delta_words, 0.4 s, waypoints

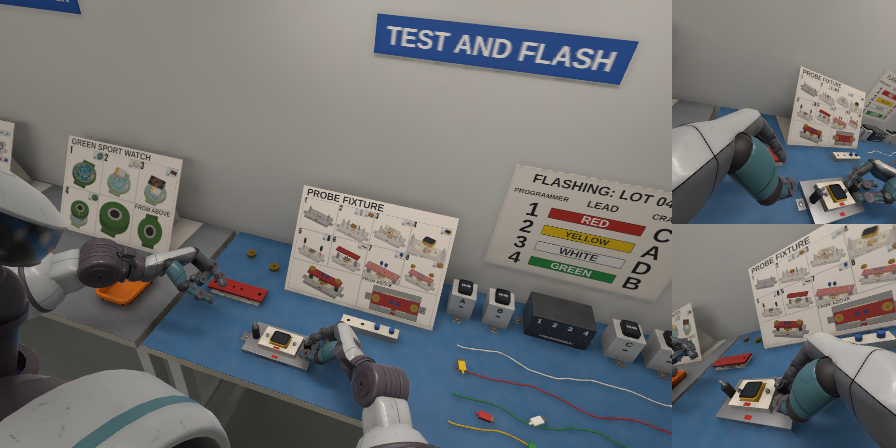R -28 825 619, -77 59 25, 32 2 95, 3, tips 23 41 153, 24 74 155, 9 54 84. L -266 738 720, 75 61 -26, -33 0 -95, 18, tips 21 -31 153, 23 -85 155, 9 -54 93. Camera 858, 3 59 81, 100 -4 0

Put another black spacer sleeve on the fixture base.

R right 6 up 6 near 2 open 3t500497500i500503500m500500501 L left 20 down 30 away 80 cw 1 open 18t500512500i499488500m500500499
